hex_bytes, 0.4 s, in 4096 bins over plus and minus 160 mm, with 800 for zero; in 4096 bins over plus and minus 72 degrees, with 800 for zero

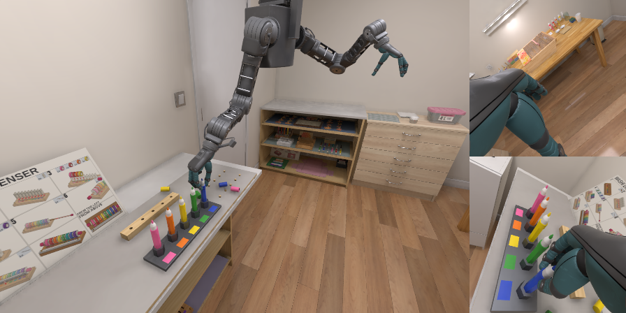R -128 445 681, 2 100 -2, -75 1 -66, 13, tips 15 33 125, 24 61 126, 6 60 125, -10 42 57. L 755 93 1118, 0 100 0, -81 0 59, 96, tips 15 12 123, 21 -106 124, 4 -106 125, -13 -107 122. Base. Camera 570, -1 43 90, 100 1 0

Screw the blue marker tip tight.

7F38057FD7FC7FDD33FFF8008008008008008008008008008008107F2800800800800800800000800800800800800800800800800800800800800800800
